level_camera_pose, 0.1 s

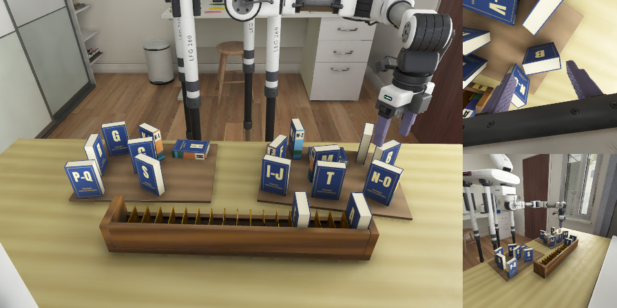R 355 390 599, 0 100 0, 87 0 50, 76. Base. Camera 1259, -1 59 81, 100 2 0
R589598400500600500587500550076 B500500500

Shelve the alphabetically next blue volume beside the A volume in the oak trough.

R589598400500600500588500548076
